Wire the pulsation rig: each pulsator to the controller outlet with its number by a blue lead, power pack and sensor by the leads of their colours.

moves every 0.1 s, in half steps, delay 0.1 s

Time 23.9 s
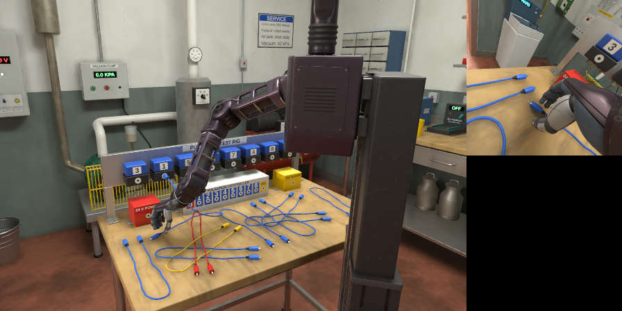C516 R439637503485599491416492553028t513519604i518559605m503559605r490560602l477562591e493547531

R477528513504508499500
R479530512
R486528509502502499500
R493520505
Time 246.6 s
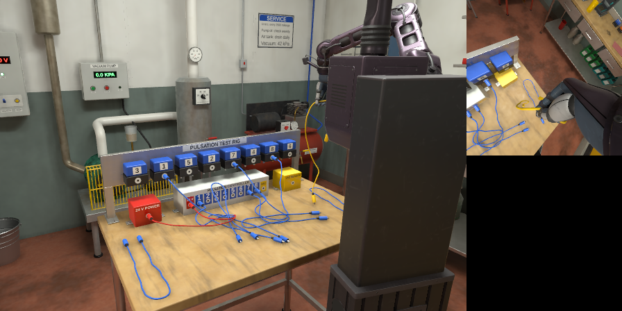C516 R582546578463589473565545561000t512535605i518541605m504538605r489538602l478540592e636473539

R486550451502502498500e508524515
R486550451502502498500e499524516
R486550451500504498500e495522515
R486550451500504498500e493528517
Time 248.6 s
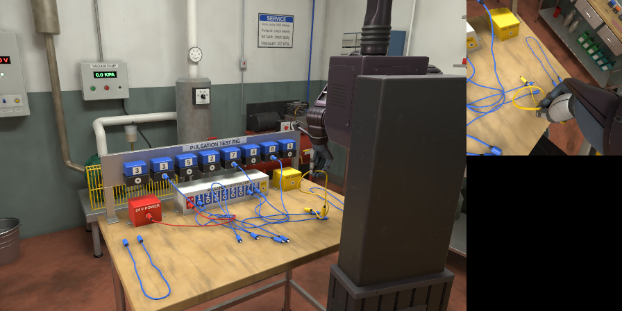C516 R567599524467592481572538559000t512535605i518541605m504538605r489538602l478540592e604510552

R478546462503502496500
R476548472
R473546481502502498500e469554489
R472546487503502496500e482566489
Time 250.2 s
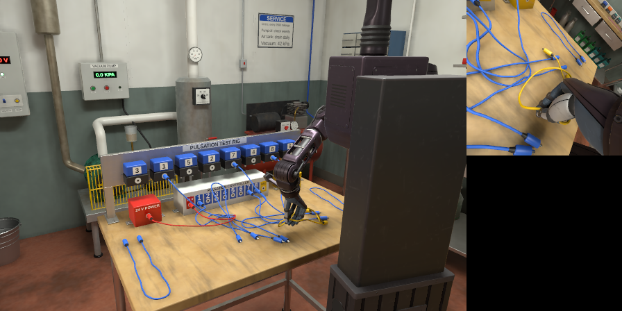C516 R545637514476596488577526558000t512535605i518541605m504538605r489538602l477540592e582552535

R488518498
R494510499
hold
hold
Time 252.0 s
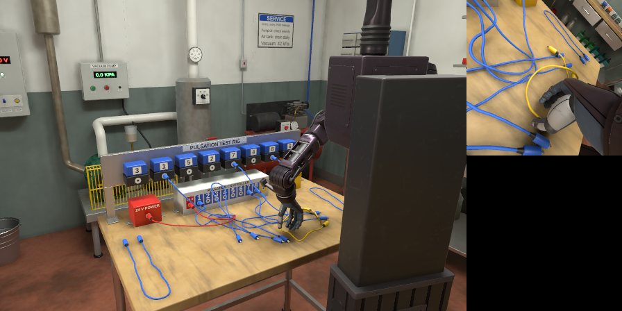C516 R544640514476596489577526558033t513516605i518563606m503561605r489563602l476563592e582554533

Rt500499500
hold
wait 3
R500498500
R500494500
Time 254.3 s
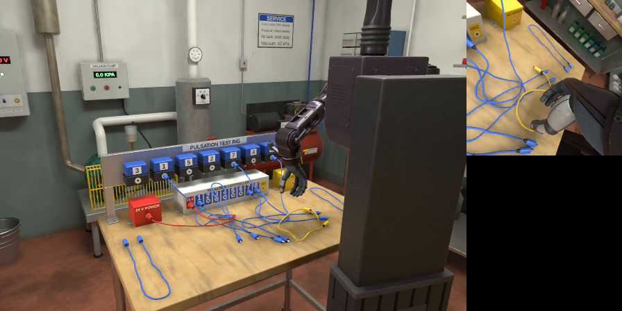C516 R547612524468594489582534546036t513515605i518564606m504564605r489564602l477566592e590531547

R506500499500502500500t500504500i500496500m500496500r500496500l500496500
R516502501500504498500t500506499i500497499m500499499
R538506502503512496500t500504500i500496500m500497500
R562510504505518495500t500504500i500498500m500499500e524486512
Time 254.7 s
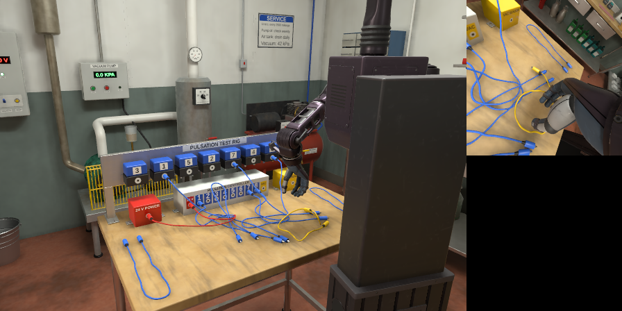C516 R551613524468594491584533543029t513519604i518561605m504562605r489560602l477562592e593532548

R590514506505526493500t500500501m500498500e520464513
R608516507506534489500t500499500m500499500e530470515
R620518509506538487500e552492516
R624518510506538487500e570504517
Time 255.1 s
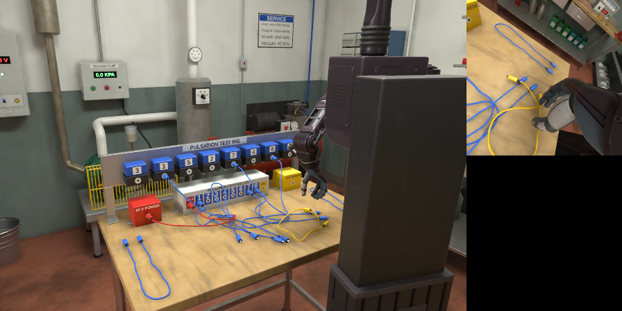C516 R573616527474596502594525524028t513519605i518559605m504560605r489560602l477562592e600527551

R624518510506538487500
R616518509504536486500
R596516507502530488500
R574512506502524490500
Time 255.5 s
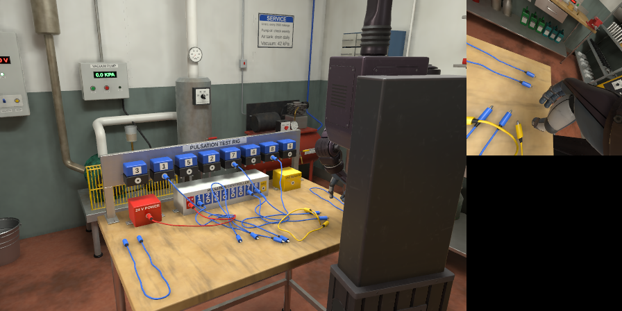C516 R597620529484598510599517499028t513519604i518559605m504560605r489560602l477562592e617529553

R546506503501514494500
R522502500501508496500
R508500499
R500500498
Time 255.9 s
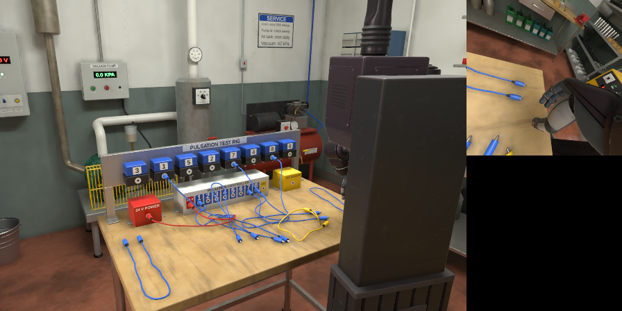C516 R604621530487599512599514492028t513519604i518559605m504560605r489560602l477562592e622529553

hold
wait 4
R496500497
hold
hold
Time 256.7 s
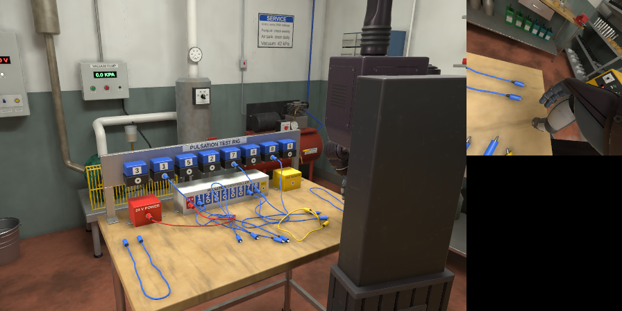C516 R604621530487599512599514492028t513519604i518559605m504560605r489560602l477562592e622529553

hold
B500500502
B499500507
R498498500 B499500515
B498499523
B498499530
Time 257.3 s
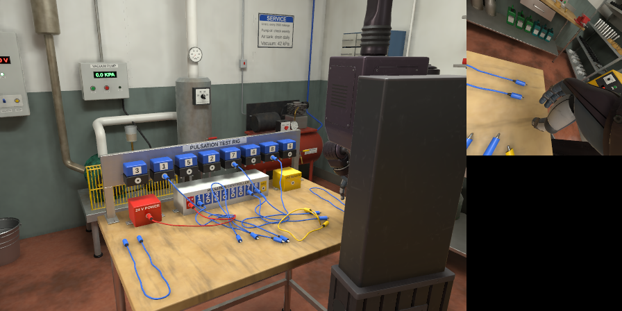C516 R602621530487599511599514495028t513519604i518559605m504560605r489560602l477562592e618529554

B497499537
B496499545
B495498552
B495498558
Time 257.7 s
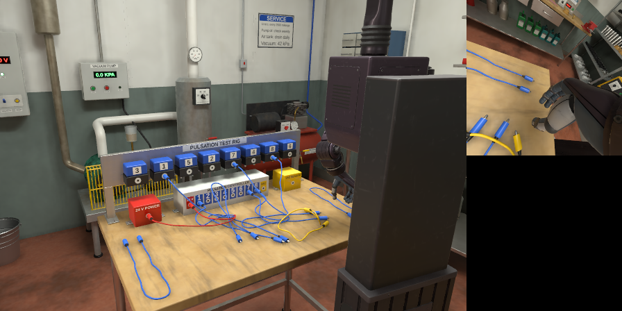C516 R593621531486599510599514507028t513519604i518559605m504560605r489560602l477562592e605529556

B495498563
B495498568
B494498574
B494498577
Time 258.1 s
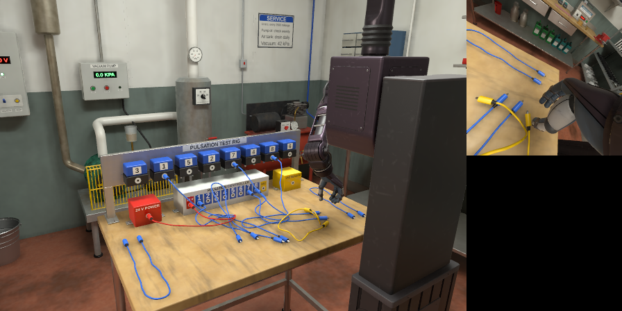C516 R579621529484599507596514525028t513519604i518559605m504560605r489560602l477562592e585529556

B493497579
B493497582
B493497583
B493498586
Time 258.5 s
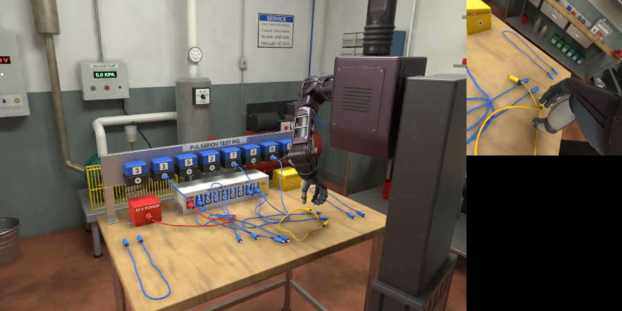C516 R563621523483599503587514547028t513519604i518559605m504560605r489560602l477562592e562529551

B493497586
B493497586
B494497585
B494498581
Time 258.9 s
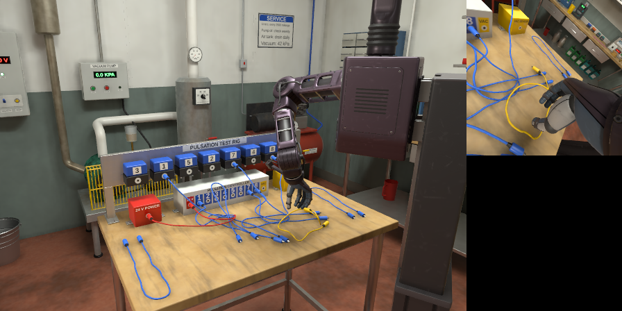C516 R547621512483599498572514568028t513519604i518559605m504560605r489560602l477562592e539529539

B494498579
B494498574
B494498572
B494498566
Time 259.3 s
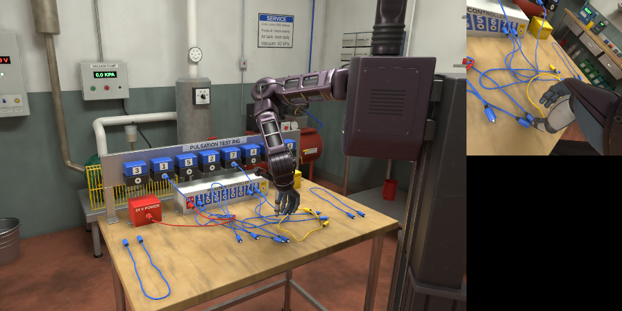C516 R535621499484599495555514583028t513519604i518559605m504560605r489560602l477562592e522529524

B495498561
B495498556
B496498550
B496499543
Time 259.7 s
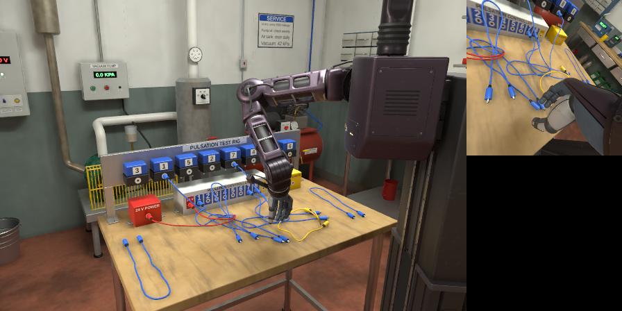C516 R529621488485599492539514591028t513519604i518559605m504560605r489560602l477562592e512529511

B497499535
B498499527
B499499520
B499500512
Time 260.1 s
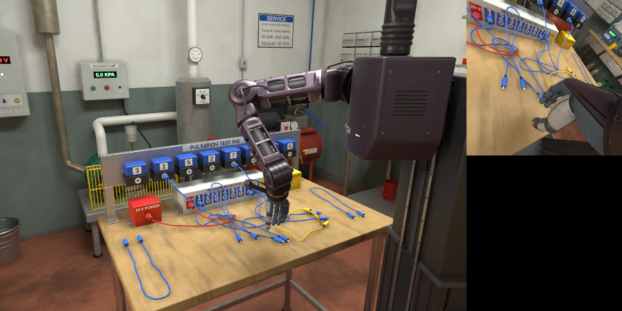C516 R526621481486599490530514594028t513519604i518559605m504560605r489560602l477562592e507529503

hold
hold
hold
hold
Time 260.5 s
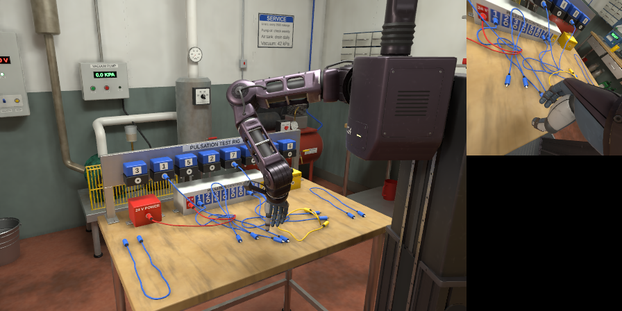C516 R526621480486599490529514595028t513519604i518559605m504560605r489560602l477562592e507529502

R504500504500502500500
R509502512502504500500
R520504529504508500500
R533506546504514500500
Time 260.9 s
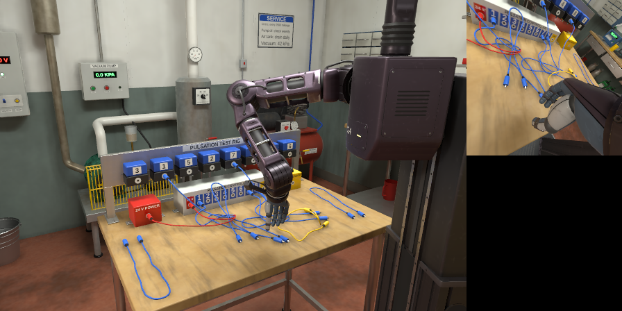C516 R527622482486599491531513594028t513519604i518559605m504560605r489560602l477562592e508530505

R546508569506520500500
R555510587508524500500e541524588
R559512595510526497500e560532607
R562514599510528497500e574528610
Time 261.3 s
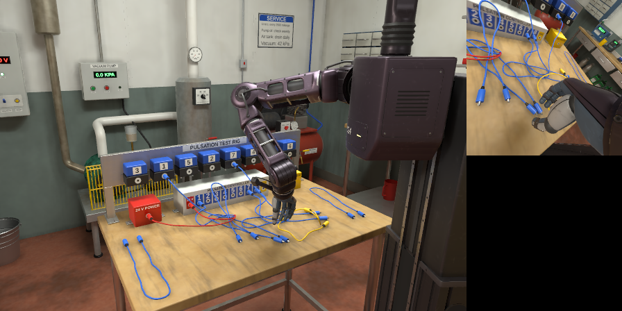C516 R536624498486599498545508589028t513519604i518559605m504560605r489560602l477562592e516534522

R562514601510528497500e580516602
R562512599510528495500e590508597
R560512597510528495500e593500587
R560512599510526495500e592492575
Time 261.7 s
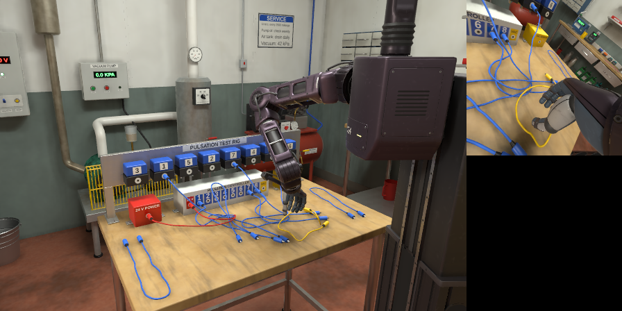C516 R551627523490599508564500577028t513519604i518559605m504560605r489560602l477562592e534536543

R560514599510526495500e588486563
R557516591508526496500e587490551
R552520577506520496500e578498538
R546524563506516498500e564504526
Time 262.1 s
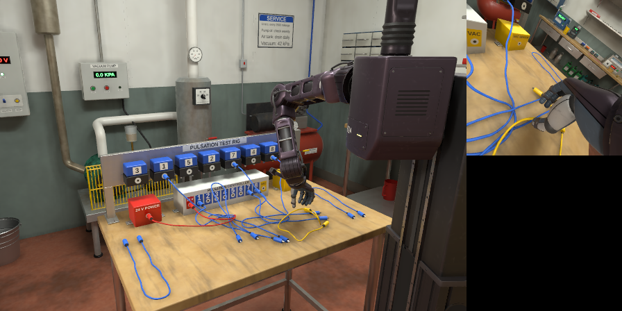C516 R562630541495599515576495565028t513519604i518559605m504560605r489560602l477562592e552535554

R532526542504510498500e541514512
R521524525e524514505
R513516511e514510501
R506508504e508506502
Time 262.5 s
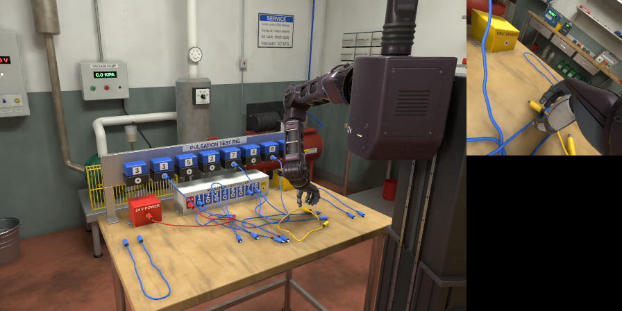C516 R568635550497599517580492560028t513519604i518559605m504560605r489560602l477562592e558537556

hold
hold
hold
hold
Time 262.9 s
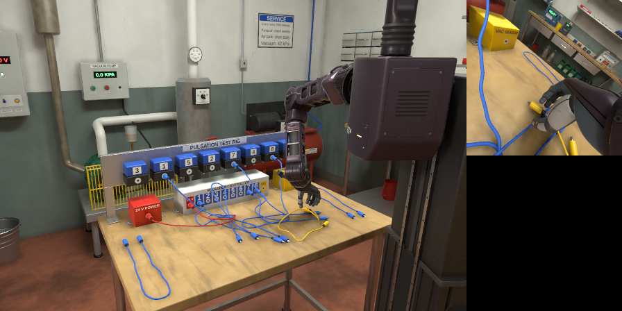C516 R569636550497599517579492560028t513519604i518559605m504560605r489560602l477562592e559537556

hold
hold
R498500498
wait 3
R502502506498504498500
R505504516494510494500
R510510529487516491500e529490510
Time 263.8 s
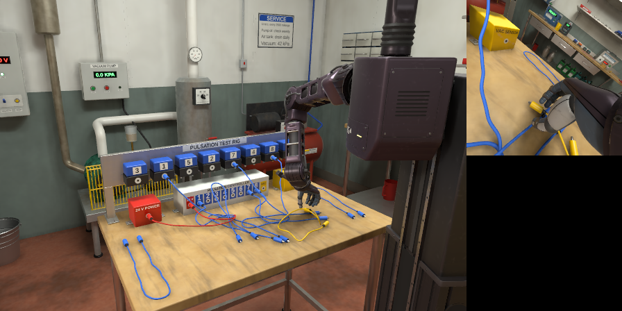C516 R569637551498599516581492559028t513519604i518559605m504560605r489560602l477562592e559537556

R512514539483518489500e531490510
R510520533485514491500e516502503
R505526518492510494500
R504526502
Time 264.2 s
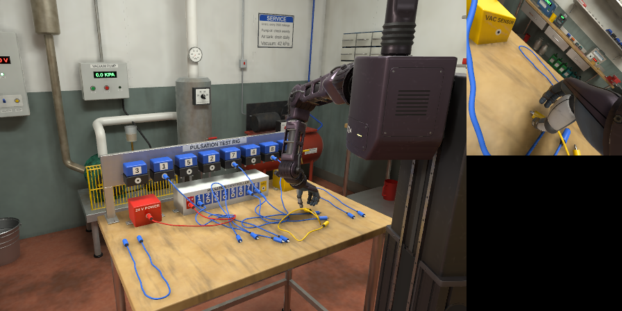C516 R571640558506600505586492550028t513519604i518559605m504560605r489560602l477562592e563537557

R506520492
R509512481
R511504477e508510500
R509502481
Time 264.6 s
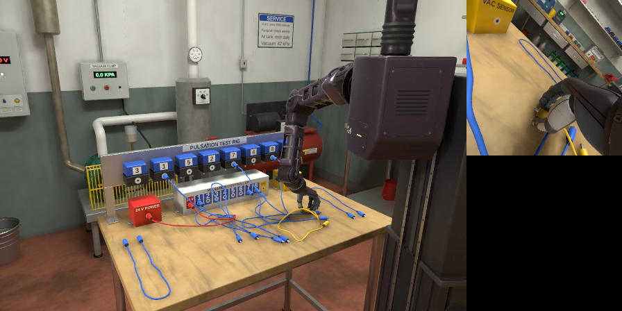C516 R573644556507600505587492549028t513519604i518559605m504560605r489560602l477562592e562540556

R507502488
hold
Rt497500500
Rt497499500
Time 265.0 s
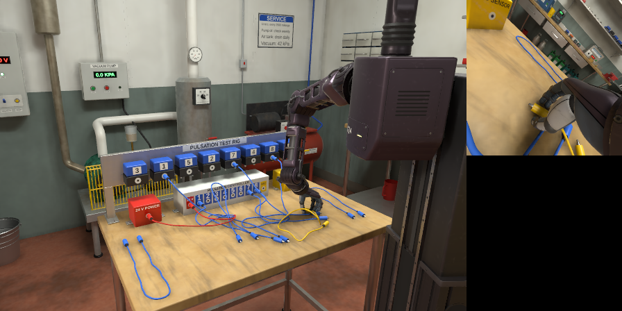C516 R574644554506600505587492549027t514520604i518559605m504560605r489560602l477562592e563541556

hold
Rt498504500i500495500m500495500r500496500l500495500
R500498498
R500496498t499504500i500495500m500495500r500496500l500495500
Rt500504500i500495500m500495500r500496500l500495500
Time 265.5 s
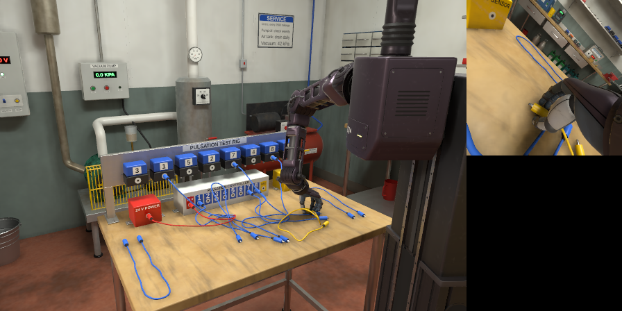C516 R574644554507600505587492549019t512523604i518555605m504555605r489556602l477557592e563540556

R500496498t500503500i500495500m500495500r500496500l500495500
Rt500503500i500495500m500495500r500496500l500495500
Rt500504500i500494500m500495500r500495500l500495500
Rt500499500i500494500m500495500l500495500
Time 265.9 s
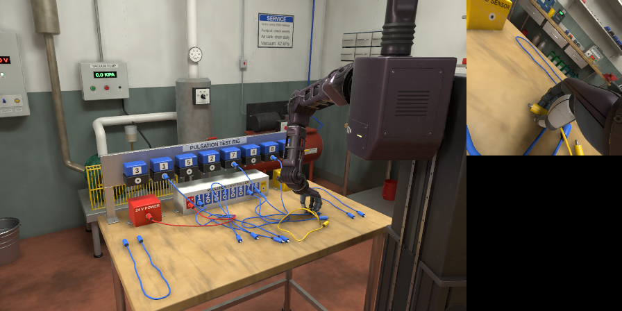C516 R574644554507600505587492549012t513525604i518550606m504550605r489552602l477552592e563540556

Rt500503499i500498499m500499499r500492500l500494500
R500500498t501511497i499496498m500499499
Rt502519494i499494497m500498498
R500496498t502519494i499491497m500496498
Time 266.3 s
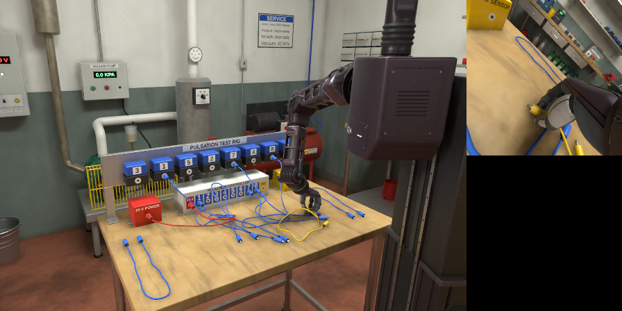C516 R574644554507600505587492549010t513526604i518549606m503549605r489545602l477546592e563540556

R500490498i499489496m500494498r500498500l500499500
R500480498
R500474498t502517494i500488496r500498500l500498500
R500476498t502518494
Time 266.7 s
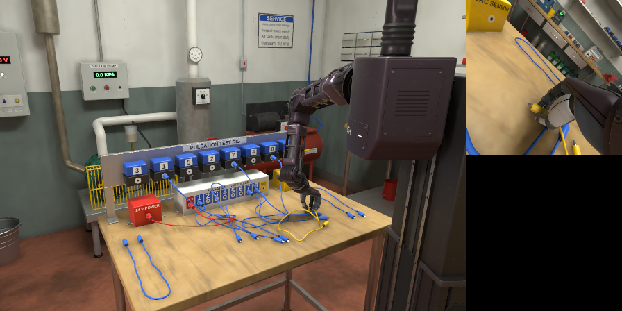C516 R574641554507600505587492549009t513528604i517549606m503549606r489543602l477545592e565537558

R500486498
R500494498i499488495m501493497r500498499
hold
hold
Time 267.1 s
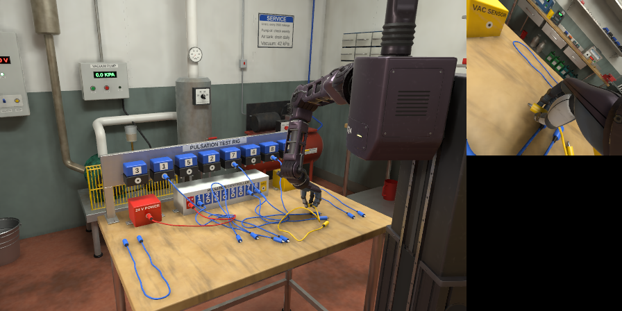C516 R574638554507600505587492549009t513527605i519549606m504549606r489543603l477543592e566536558

R496496496498500504500
R492490492498500508500
R483482487497500518500
R471476486494500528500
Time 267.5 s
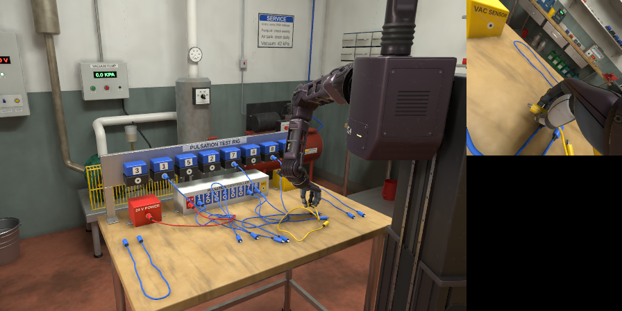C516 R572637553500600503587498549009t513527605i519548606m504548606r489543602l477543592e568533559

R454476499492502537500
R439482520492502541500
R428494544494502538500
R424504564494502532500
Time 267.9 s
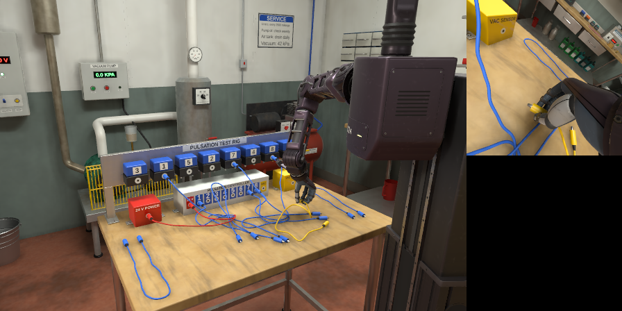C516 R561633555476597499585522548009t513527605i519548606m504548606r489543602l477543592e574526561

R430510568495502524500
R443510561497502516500
R459506546499502510500
R474502534
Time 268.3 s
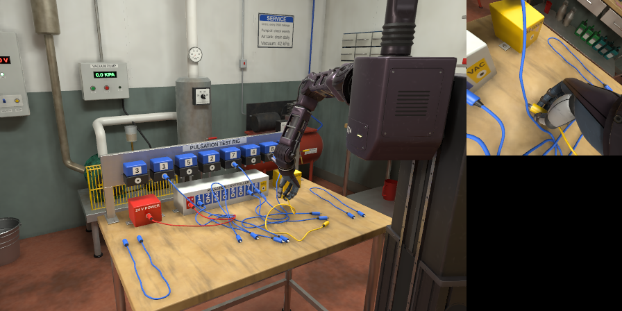C516 R547635568461592496581536545009t513527605i519548606m504548606r489543602l477543592e573527561

R487502519
R494502508
hold
hold
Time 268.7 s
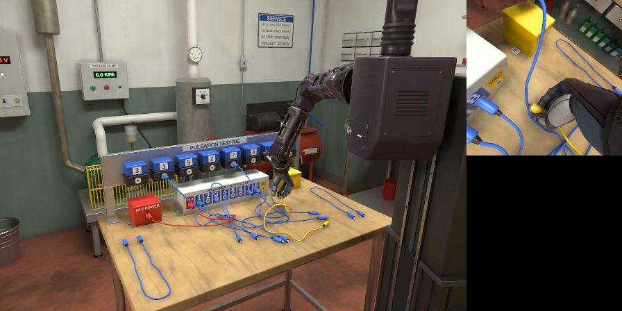C516 R545636572460592496581537545009t513527605i519548606m504548606r489543602l477543592e572527561

R500498498
hold
hold
R502500494
R505500488
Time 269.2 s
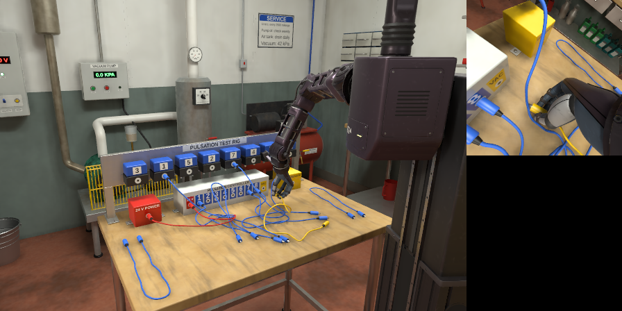C516 R545636572460592496581537545009t513527605i519548606m504548606r489543602l477543592e572527561

R513502475498498500500
R520504463496498498500
R527508448494498496500
R533508438494496496500
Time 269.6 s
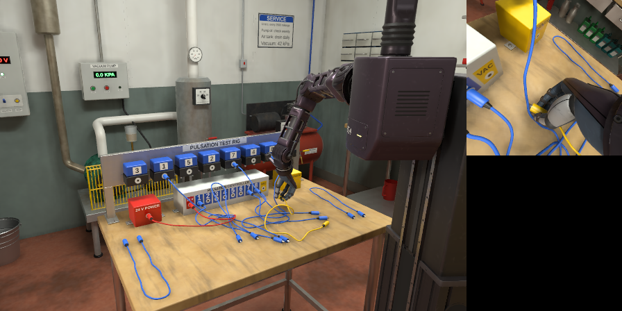C516 R549637565461592493581537545009t513527605i519548606m504548606r489543602l477543592e573527561

R533500438494498496500
R529488446498500498500
R518478467502502502500
R504472492506502504500
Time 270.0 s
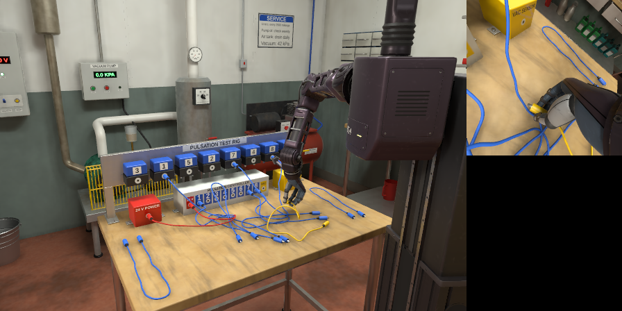C516 R554635555462592492581538545009t513527605i519548606m504548606r489543602l477543592e575526561

R487478519506502504500
R476490539506502504500
R469504554
R465512560
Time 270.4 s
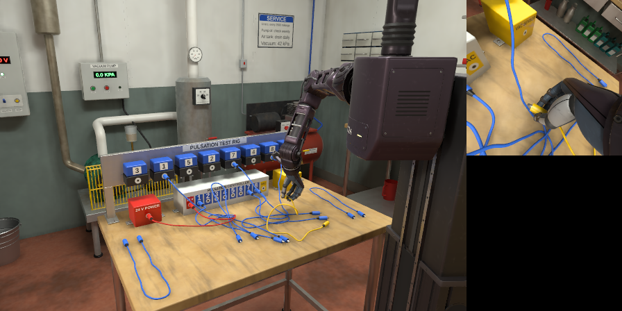C516 R550633562460592496581537546009t513527605i519548606m504548606r489543602l477543592e576525561

R467514554
R474512542
R483508525
R493504512
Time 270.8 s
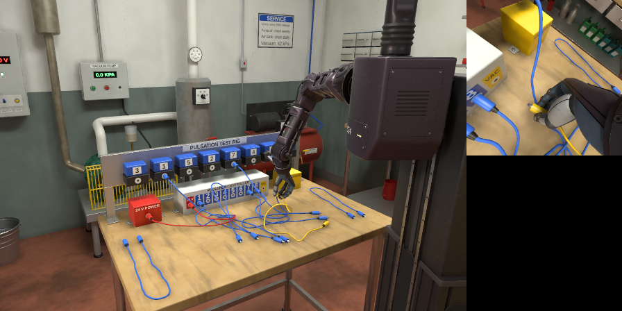C516 R545635572460591496581538546009t513527605i519548606m504548606r489543602l477543592e573527561

hold
hold
R500498498
hold
hold
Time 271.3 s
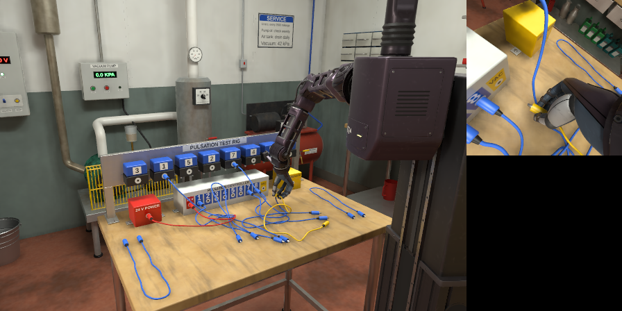C516 R544636572460591496581538546009t513527605i519548606m504548606r489543602l477543592e573527561

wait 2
R496500502502502500500
R493500510504502502500
R487502523508502504500
R482502535510504505500
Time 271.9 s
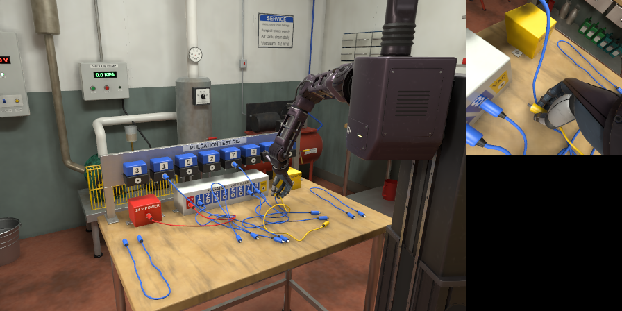C516 R543636575459591499581537546009t513527605i519548606m504548606r489543602l477543592e572528561

R478502541512506507500
R478502539512506507500
R482502533510504505500e480508495
R486500527508502504500e480504495
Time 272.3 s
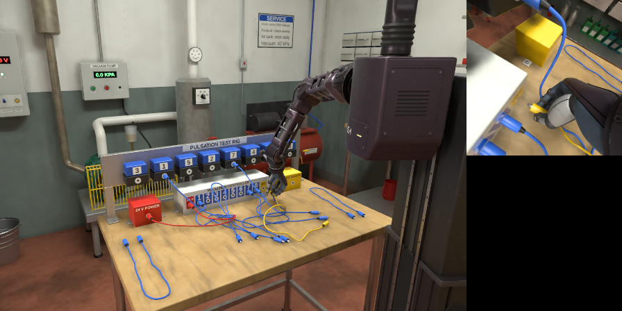C516 R539637584455589508581537546009t513527605i519548606m504548606r489543602l477543592e569530560

R485498519e490506497
R493500512
R496500508
R496498506t501520493i498488496r501497499l500499500
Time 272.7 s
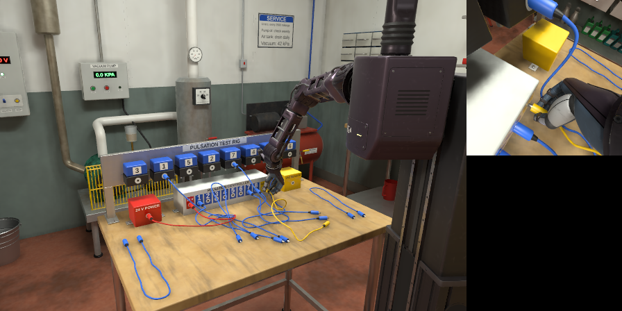C516 R537637587454588509581537546008t513527605i519548605m504548606r489543602l477543592e567531559

hold
hold
hold
Rt503524491i499486495m500492497r501496498
